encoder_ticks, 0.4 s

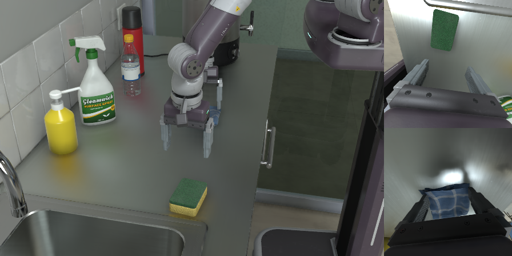R joints -22 47 58 45 31 29 -96, 448 25 20, -3 25 -97, -100 -2 3, 94. L joints 31 40 49 51 4 43 -136, 460 414 110, 0 -6 -100, 98 -21 1, 90. Torso joints 910. Camera 373 1332 709, 7 -86 -51, -100 -9 1
1802,2585,2712,2560,2398,2380,953,94,2397,2498,2602,2628,2094,2532,506,90,910

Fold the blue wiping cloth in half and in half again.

1804,2594,2707,2557,2397,2388,954,94,2460,2630,2542,2538,2060,2534,451,90,910
